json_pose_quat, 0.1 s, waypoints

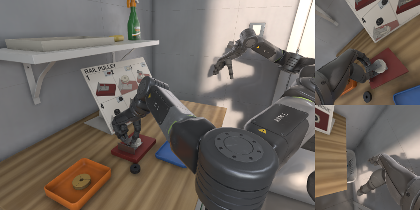R 566 -85 184, 0 0 -100, 100 0 0, 96, tips 15 -12 123, 21 106 124, 4 106 125, -13 107 122, -28 104 102. L 417 547 64, 0 0 -100, -86 -51 0, 21, tips 14 -29 124, 23 -65 125, 6 -65 125, -10 -42 56, -22 -42 51. Base. Camera -93 742 419, 79 -48 -39, -52 -86 0
{"right": {"position": [0.566, -0.085, 0.184], "rotation": [0.000, -0.707, -0.707, 0.002], "gripper": 0.096, "thumb": [0.015, -0.012, 0.123], "index": [0.021, 0.106, 0.124], "middle": [0.004, 0.106, 0.125], "ring": [-0.013, 0.107, 0.122], "little": [-0.028, 0.104, 0.102]}, "left": {"position": [0.417, 0.547, 0.064], "rotation": [0.001, -0.870, 0.493, 0.002], "gripper": 0.021, "thumb": [0.014, -0.029, 0.124], "index": [0.023, -0.065, 0.125], "middle": [0.006, -0.065, 0.125], "ring": [-0.010, -0.042, 0.056], "little": [-0.022, -0.042, 0.051]}, "base": [0.000, 0.000, 0.000]}

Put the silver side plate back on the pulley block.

{"right": {"position": [0.566, -0.084, 0.184], "rotation": [0.000, -0.707, -0.707, 0.001]}, "left": {"position": [0.418, 0.547, 0.054], "rotation": [0.001, -0.872, 0.489, -0.001], "gripper": 0.006, "thumb": [0.017, -0.048, 0.117], "index": [0.022, -0.055, 0.122], "middle": [0.005, -0.056, 0.121], "ring": [-0.011, -0.042, 0.056], "little": [-0.021, -0.041, 0.052]}}
